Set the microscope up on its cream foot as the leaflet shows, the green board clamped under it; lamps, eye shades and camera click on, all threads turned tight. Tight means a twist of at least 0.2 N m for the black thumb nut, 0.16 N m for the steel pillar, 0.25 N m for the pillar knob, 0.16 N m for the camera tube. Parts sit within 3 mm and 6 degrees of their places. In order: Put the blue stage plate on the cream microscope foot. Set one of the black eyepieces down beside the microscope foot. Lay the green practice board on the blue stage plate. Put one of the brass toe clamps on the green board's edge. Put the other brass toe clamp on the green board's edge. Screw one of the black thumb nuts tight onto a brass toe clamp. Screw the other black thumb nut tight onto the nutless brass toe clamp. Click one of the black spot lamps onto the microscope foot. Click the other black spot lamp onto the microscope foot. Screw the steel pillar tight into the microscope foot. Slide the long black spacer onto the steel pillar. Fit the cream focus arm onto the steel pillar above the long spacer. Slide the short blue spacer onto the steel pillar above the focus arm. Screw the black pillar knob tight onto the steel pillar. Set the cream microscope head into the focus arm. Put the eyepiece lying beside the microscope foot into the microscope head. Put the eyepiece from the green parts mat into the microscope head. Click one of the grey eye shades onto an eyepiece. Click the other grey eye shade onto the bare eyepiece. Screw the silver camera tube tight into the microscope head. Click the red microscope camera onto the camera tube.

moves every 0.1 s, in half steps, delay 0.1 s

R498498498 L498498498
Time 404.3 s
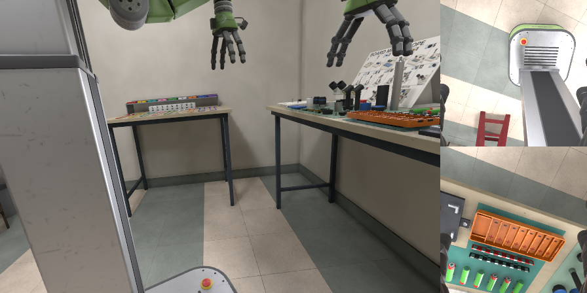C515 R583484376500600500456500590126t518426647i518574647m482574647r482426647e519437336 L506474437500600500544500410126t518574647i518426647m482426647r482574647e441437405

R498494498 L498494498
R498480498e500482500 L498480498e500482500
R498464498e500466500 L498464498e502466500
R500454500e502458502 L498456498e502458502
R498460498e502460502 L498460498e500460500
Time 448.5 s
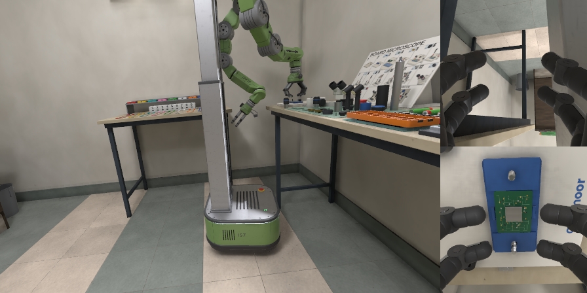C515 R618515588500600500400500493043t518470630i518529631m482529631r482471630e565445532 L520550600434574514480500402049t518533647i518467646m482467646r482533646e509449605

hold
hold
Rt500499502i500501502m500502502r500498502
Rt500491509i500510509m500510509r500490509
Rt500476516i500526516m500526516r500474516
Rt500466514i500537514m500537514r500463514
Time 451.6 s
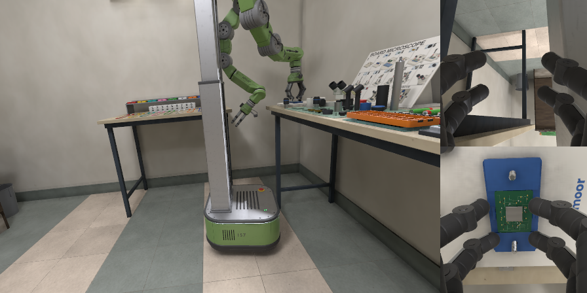C515 R618515588500600499400500493030t518473646i518519645m482520645r482480645e565445532 L520550600434574514480500402049t518533647i518467646m482467646r482533646e509449605

Rt500506499i500496499m500496499r500505499
Rt500502501i500504501m500503501r500497501
hold
Rt500498501
hold
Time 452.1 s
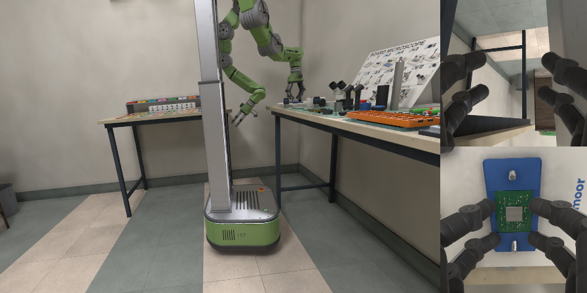C515 R618515588500600499400500493030t518476647i518523646m482522646r482478646e565445532 L520550600434574514480500402049t518533647i518467646m482467646r482533646e509449605

hold
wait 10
B501497500
B502487500
B504476500
B505472500
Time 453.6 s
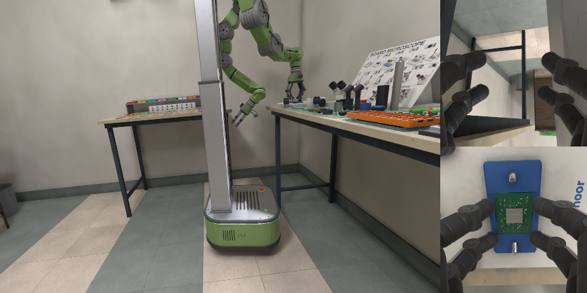C515 R618515587500600499400500493032t518476647i518524647m482524647r482477647e565445530 L520551599435574513480500402049t518533647i518467646m482467646r482533646e509449603

B503481500
hold
hold
hold
hold
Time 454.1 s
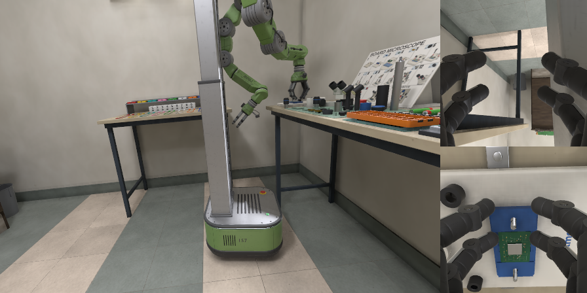C515 R619515577500600500400500493032t518476647i518524647m482524647r482477647e566445523 L521550589435574514480501402049t518533647i518467646m482467646r482533646e509449595

hold
hold
hold
hold
hold
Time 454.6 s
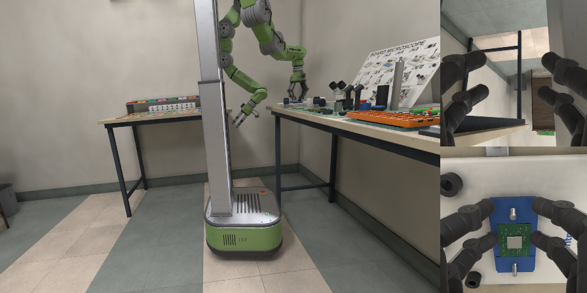C515 R619515578500600500400500493032t518476647i518524647m482524647r482477647e566445522 L521550590435574514480500402049t518533647i518467646m482467646r482533646e509449596

R498498498500498500500
R493486475500486500500
R485474444500472500500
R476466411502458500500
R473460385502448502500
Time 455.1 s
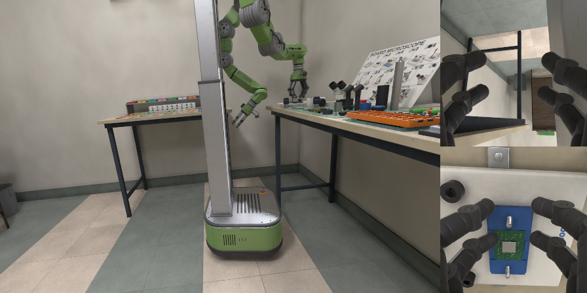C515 R617511570500600500402500479032t518476647i518524647m482524647r482476647e560449513 L521550591434574513480500402049t518533647i518467646m482467646r482533646e509449596

R468466374502442502500
R468478372500440502500
R470492371498438502500
R470498371498440502500
R469502369498440502500
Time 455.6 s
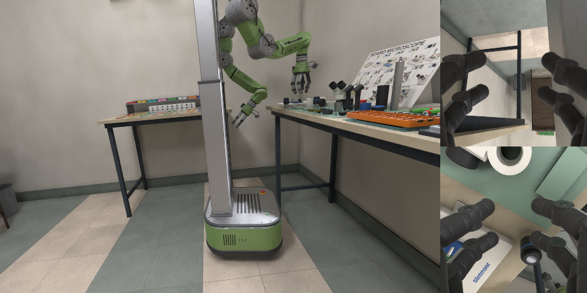C515 R609505537500600503427502431032t518476647i518524647m482524647r482476647e543452494 L521550590434574514480500402049t518533647i518467646m482467646r482533646e509449595

R469506367498440502500
R468514370498438502500
R466524372499438504500
R467538378499440504500
R469548388498444502500
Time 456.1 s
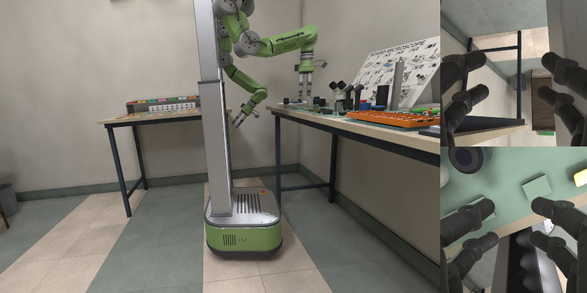C515 R602507506497600503469502405032t518476647i518524647m482524647r482476647e529451487 L521550590434574514480500402049t518533647i518467646m482467646r482533646e509449595

R475544409498452500500
R482534432498464500500
R488518462498480500500
R495506487
hold
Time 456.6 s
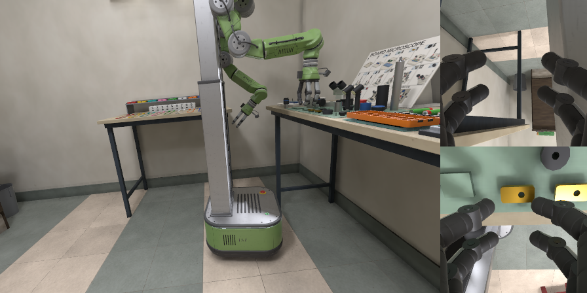C515 R596517485495600502507502400032t518476647i518524647m482524647r482476647e522450489 L521550590435574514480500402049t518533647i518467646m482467646r482533646e509449595

hold
hold
hold
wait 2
R502510500499500496500
R502518498498500490500
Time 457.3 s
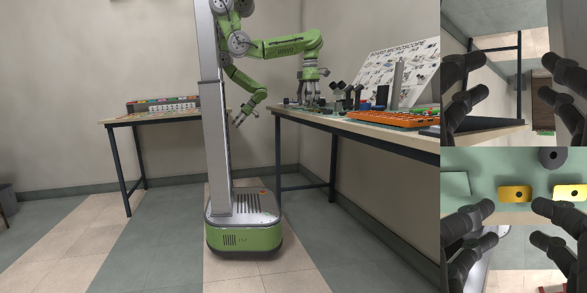C515 R596517485495600501507501400032t518476647i518524647m482524647r482476647e522450489 L521550590435574514480500402049t518533647i518467646m482467646r482533646e509449596

R502522498
R500520498499500496500
R500512500
hold
hold
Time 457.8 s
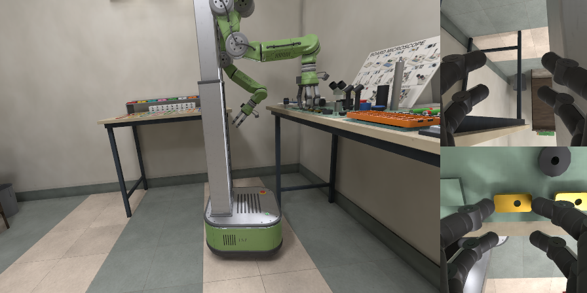C515 R596522484500600500507500400032t518476647i518524647m482524647r482476647e520451489 L521550590435574514480500402049t518533647i518467646m482467646r482533646e509449595

hold
Rt500506500i500494500m500494500r500506500
Rt500511500i500489500m500489500r500512500
Rt500512500i500488500m500488500r500512500
Rt500503499i500494498m500494498r500505498
Rt500506497i500488496m500491496r500509496
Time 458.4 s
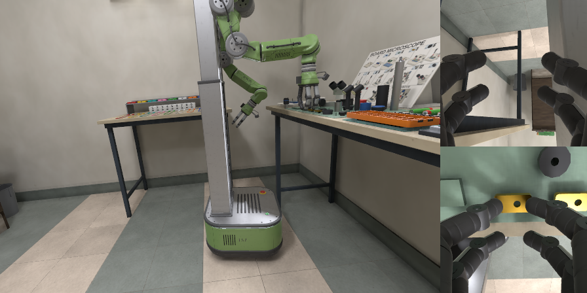C515 R596521484500600500507500400019t518484647i518519647m482515647r482485647e520451489 L521550590435574514480500402049t518533647i518467646m482467646r482533646e509449595

Rt500511494i500482492m500487493r500513493
R498498500
R498488500m500493497r500507497
R500480500
R500478500
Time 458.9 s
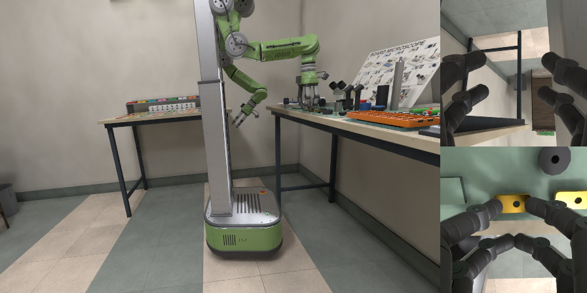C515 R596520484500600500507500400019t518483646i518518647m482506643r482494643e520451489 L521550590435574514480500402049t518533647i518467646m482467646r482533646e509449595

R500484500
R502492500
hold
hold
hold
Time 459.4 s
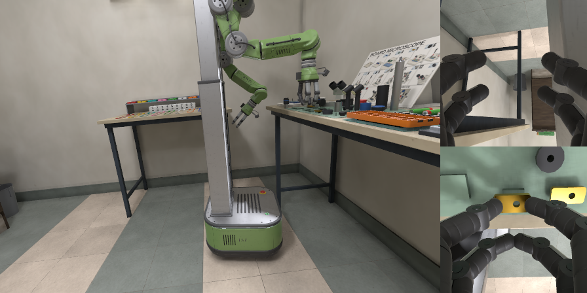C515 R596517484500600500507500400019t518483646i518518647m482506643r482494643e520450489 L521550590435574514480500402049t518533647i518467646m482467646r482533646e509449596

R505484524500524500500
R512468551500550500500
R522452577500574500500
R526442597500592500500
R528440609500602500500
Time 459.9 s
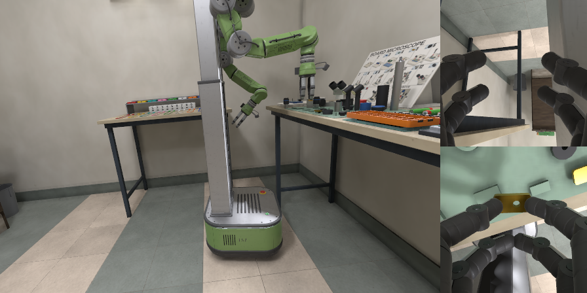C515 R599509497500600499466499406019t518483646i518518647m482506643r482494643e522450487 L521550590435574514480500402049t518533647i518467646m482467646r482533646e509449596

R529444613500606500500
R530458618502608502500
R531474622502608502500
R531486624502606502500
R532494628502608500500
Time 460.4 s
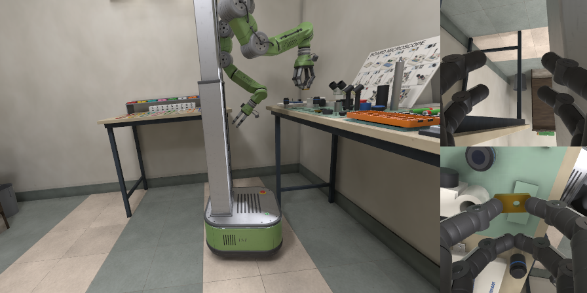C515 R608498531499600499401499487019t518483646i518518647m482506643r482494643e544452494 L521550590435574514480500402049t518533647i518467646m482467646r482533646e509449596

R532498628502608500500
R532498630502608500500
R532498628502608500500
R532498626502606500500
R529498625504604499500
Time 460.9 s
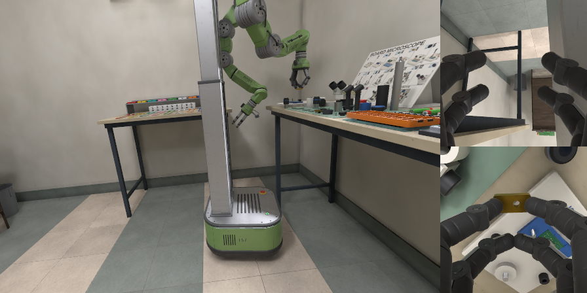C515 R617498566499600499435500576019t518483646i518518647m482506643r482494643e562449515 L521550591435574514480500402049t518533647i518467646m482467646r482533646e509449596

R528498617504598497500
R523498593504580497500
R517498564504558499500
R509498533504532499500
hold
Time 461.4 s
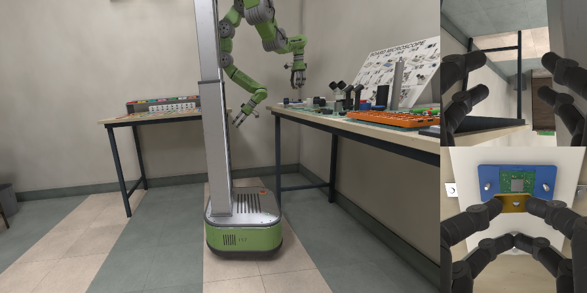C515 R622498588499600501493499600019t518483646i518518647m482506643r482494643e571439530 L521550591434574514480500402049t518533647i518467646m482467646r482533646e509449596

hold
hold
hold
hold
B499504500
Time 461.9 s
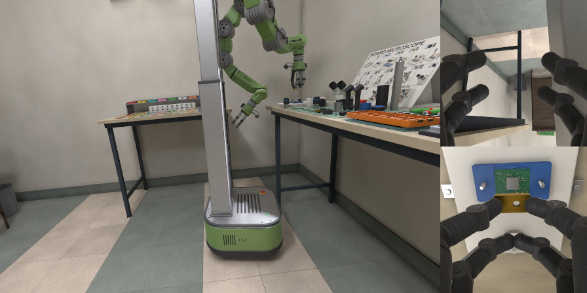C515 R622498588500600502493498600019t518483646i518518647m482506643r482494643e571440530 L521550590434574514480500402049t518533647i518467646m482467646r482533646e509449596

B498513500
R498498500 B496523500
B496526500
B497519500
hold
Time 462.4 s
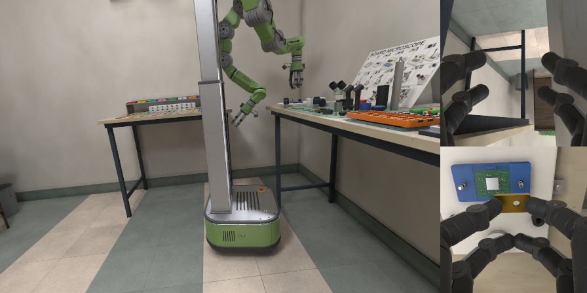C515 R622498599500600501493499600019t518483646i518518647m482506643r482494643e570440540 L520551601435574513480500402049t518533647i518467646m482467646r482533646e509449605

hold
hold
hold
hold
hold
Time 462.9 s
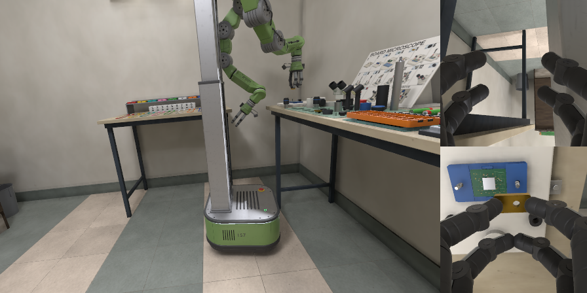C515 R622498596500600502493498600019t518483646i518518647m482506643r482494643e570440539 L520550599435574514480501402049t518533647i518467646m482467646r482533646e509449606

hold
hold
hold
hold
R499512494
